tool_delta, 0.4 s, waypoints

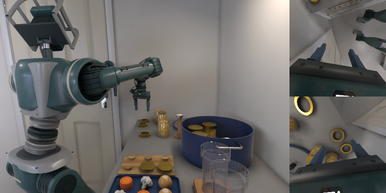R -29 272 1115, 0 100 0, -88 0 48, 81. L -243 179 1168, 0 100 -1, -57 -1 -82, 73. Base. Camera 392, -1 17 99, 100 4 0

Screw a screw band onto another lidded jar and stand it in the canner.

R501500606499499500500 L500500500 B500500500
